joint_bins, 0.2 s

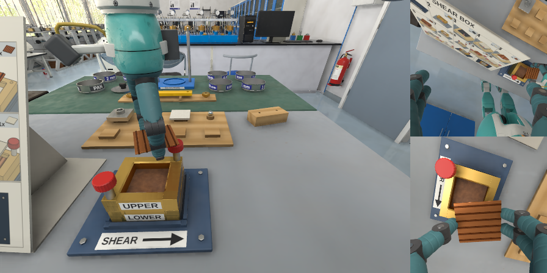R joints 78 39 -63 104 79 -96 82, 419 -62 120, 0 -1 -100, 100 -7 0, 55, tips 0 -36 145, 12 36 147, -12 36 147. L joints 113 56 -67 70 -74 114 -46, 504 206 425, 0 0 -100, 0 -100 0, 126, tips 0 75 145, 12 -74 147, -12 -74 147. Torso joints 482. Base. Head -25 33. Camera 189 -37 258, 76 -35 -54, -42 -91 0

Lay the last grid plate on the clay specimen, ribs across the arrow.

125 118 122 130 121 131 133 81 128 128 128 128 128 128 128 128 128 128 128 128 128 128 128 128 255 128 128 128 128 128 128 128 128 128 128 128 128 128 128 128
